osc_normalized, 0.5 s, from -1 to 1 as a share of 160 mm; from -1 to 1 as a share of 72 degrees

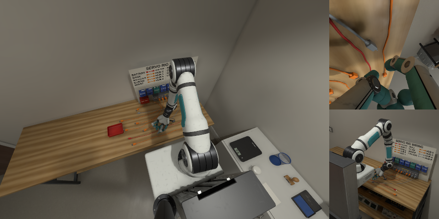R 399 86 65, -33 57 -75, -37 66 66, 38, tips 0 28 100, 15 -6 147, 16 22 108, -15 20 107, -16 -5 147. Camera 11 163 950, 53 -19 -83, -33 -95 0

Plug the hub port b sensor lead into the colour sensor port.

[0.011, -0.021, -0.131, 0.000, 0.001, -0.024, 0.52, 0.000, 0.000, 0.000, 0.000, 0.000, 0.000, 0.000, 0.000, 0.000, 0.000, 0.000, 0.000, 0.000, 0.000, 0.000]
